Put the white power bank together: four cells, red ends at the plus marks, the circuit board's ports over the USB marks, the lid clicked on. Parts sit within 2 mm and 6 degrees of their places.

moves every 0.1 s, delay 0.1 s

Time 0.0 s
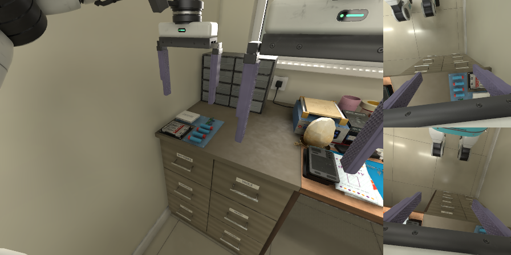C533 R535539294500600500411500546128e582485238 L497542354500600500411500546128e439492311

hold
B500500497
B500500488
B500500476
L501500500 B500500465
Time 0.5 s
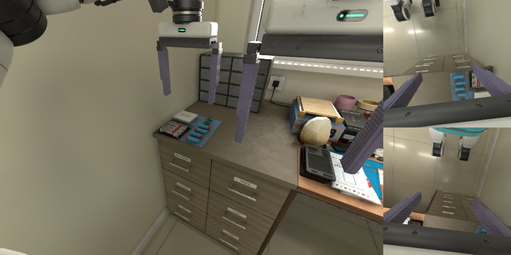C533 R535539294500600500411500546128e582485239 L497542354500600500411500546128e438492310

R501500500 B500500454
L501500500 B500500445
R501500499 B500500437
L501500499 B500500430
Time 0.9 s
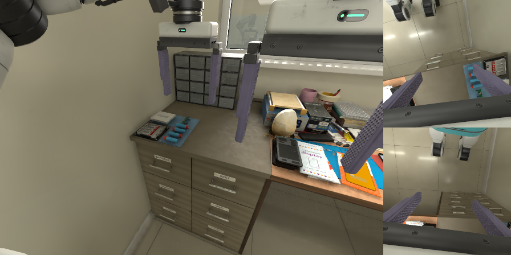C533 R535539294500600500411500546128e582485240 L497542354500600500411500546128e437492309

L501500499 B500500426
L501500500 B500500423
B500500422
B500500423
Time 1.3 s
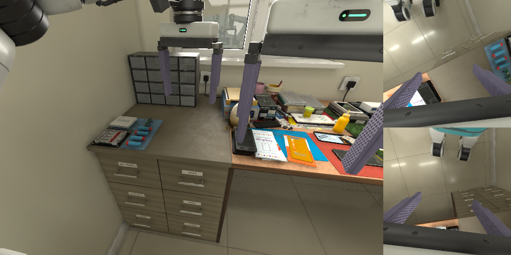C533 R535539294500600500411500546128e582485240 L498542354500600500411500546128e436492309

B500500427
R500500500 B500500432
B500500438
B500500446
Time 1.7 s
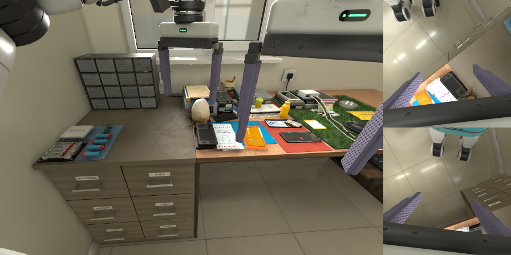C533 R535539294500600500411500546128e582485240 L498542354500600500411500546128e437492309

B500500455
L499500500 B500500466
B500500477
R499500501 B500500489
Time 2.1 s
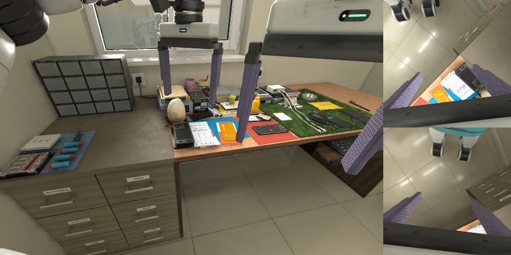C533 R535539294500600500411500546128e582485238 L497542354500600500411500546128e438492310

L498500500 B504500501
R499500500 B513500515
B525501527
R500501502 L500501502 B537501539
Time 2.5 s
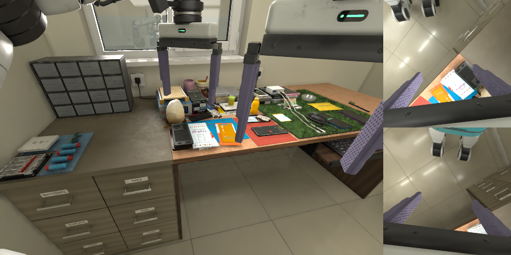C533 R535538294500600500411500546128e582485236 L497542354500600500411500546128e439492310

B547502549
B554503558
R499500501 L499501501 B560504564
R499500501 B564504568
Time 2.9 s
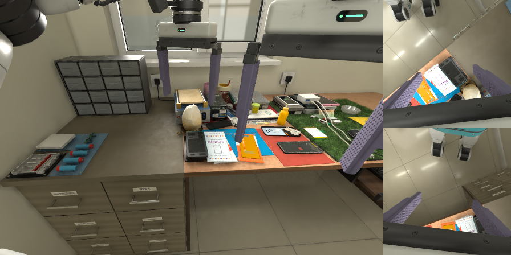C533 R535539294500600500411500546128e581485233 L497542354500600500411500546128e439492309

B565504570
B564504569
B560504565
B555503559
